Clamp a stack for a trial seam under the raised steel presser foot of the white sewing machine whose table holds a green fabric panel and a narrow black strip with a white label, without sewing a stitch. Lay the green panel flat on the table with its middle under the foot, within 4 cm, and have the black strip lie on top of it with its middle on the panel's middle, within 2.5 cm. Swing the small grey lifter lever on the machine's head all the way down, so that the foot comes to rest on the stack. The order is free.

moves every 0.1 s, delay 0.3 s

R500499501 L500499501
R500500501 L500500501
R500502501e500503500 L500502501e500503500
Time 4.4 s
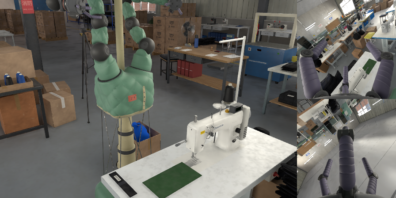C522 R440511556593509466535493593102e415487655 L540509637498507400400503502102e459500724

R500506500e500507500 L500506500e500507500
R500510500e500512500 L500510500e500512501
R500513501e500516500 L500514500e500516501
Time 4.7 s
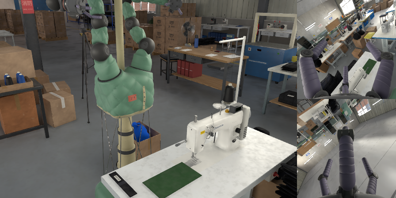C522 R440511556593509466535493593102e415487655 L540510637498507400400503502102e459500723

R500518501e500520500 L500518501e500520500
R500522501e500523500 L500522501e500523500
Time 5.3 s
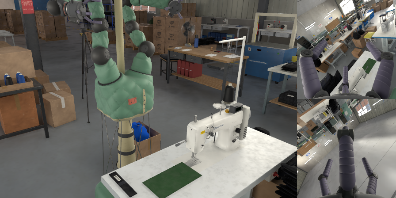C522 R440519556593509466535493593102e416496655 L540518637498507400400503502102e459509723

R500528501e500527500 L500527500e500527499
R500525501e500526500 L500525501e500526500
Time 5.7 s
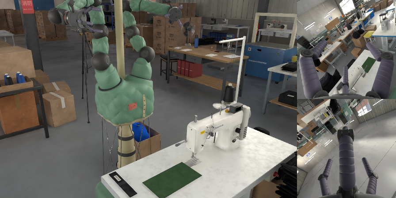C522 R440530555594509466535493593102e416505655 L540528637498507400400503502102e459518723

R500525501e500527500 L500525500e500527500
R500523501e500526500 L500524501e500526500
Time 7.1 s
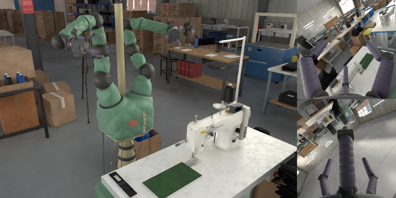C522 R440561556593509466535493593102e416536655 L540560637498507400400503502102e459549722

R500524501e500526500 L500524501e500526500
R500526500e500526500 L500525501e500526500
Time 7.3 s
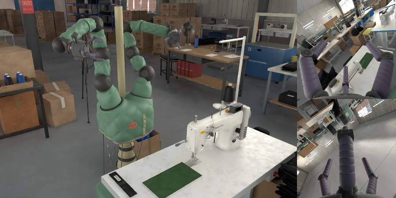C522 R440565556593509466535493593102e416540655 L540564637498507400400503502102e459553723

R500527501e500527500 L500527501e500527499
R500526500e500528500 L500526500e500528500
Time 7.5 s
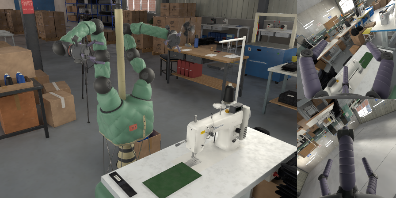C522 R440569556593509466535493593102e416545655 L540568637498507400400503502102e459557723

R501524501e500526500 L500525500e500526500
R500522501e500525500 L500523501e500525501
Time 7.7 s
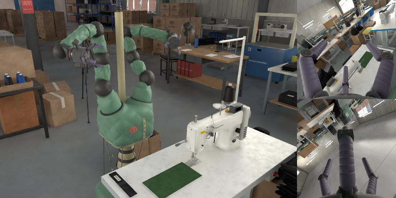C522 R440573556593509466535493593102e416549655 L540572637498507400400503502102e459561722

R500525501e500526500 L500526501e500525500
R500527500e500527500 L500526500e500527500
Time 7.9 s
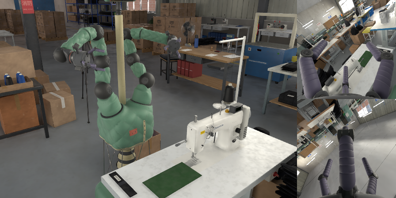C522 R440578556593509466535493593102e416554655 L540577637498507400400503502102e459566723

R500525500e500526500 L500525500e500526500
R500523500e500525500 L500523501e500526500
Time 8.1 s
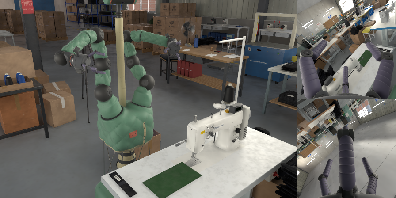C522 R440582556594509466535493593102e416558655 L540581637498507400400503502102e459570723

R500523501e500526500 L500524501e500526500
R500525501e500526500 L500525501e500526500
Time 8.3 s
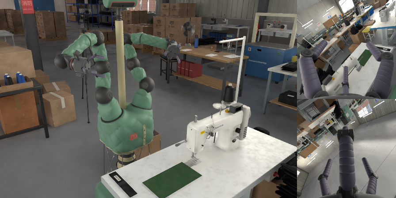C522 R440587556593509466535493593102e416562655 L540586637498507400400503502102e459575723

R500527501e500527500 L500527500e500527500
R500527500e500527500 L500526500e500527500
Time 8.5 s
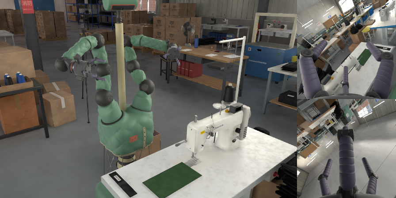C522 R440591556593509466535493593102e415567655 L540590637498507400400503502102e459579723

R500525500e500526500 L500525500e500526500
R500523501e500525500 L500523501e500525500
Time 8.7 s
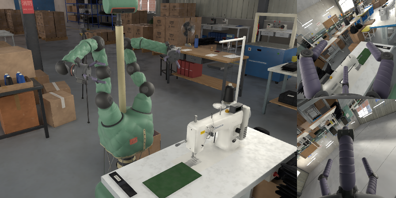C522 R440595556593509466535493593102e416571655 L540594637498507400400503502102e459583723

R500522501e500525501 L500522501e500526501
R500520501e499526501 L500520501e501527503
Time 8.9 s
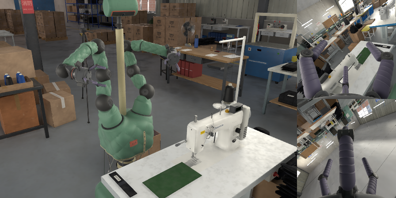C522 R440600556593509466535493593102e416576655 L540599637498507400400503502102e459588723

R500516500e499524502 L500517500e501525504
R500512500e499518501 L500513500e501519503
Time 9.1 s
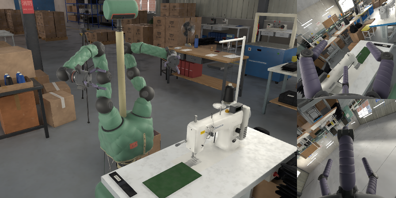C522 R440604556593509466535493593102e416580655 L540603637498507400400503502102e459592723

R500508501e500512501 L500508501e499511500
L500504501
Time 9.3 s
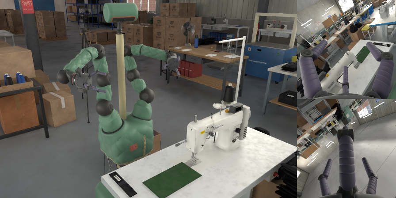C522 R440608556593509466535493593102e415584655 L540606637498507400400503502102e459597723

hold
hold
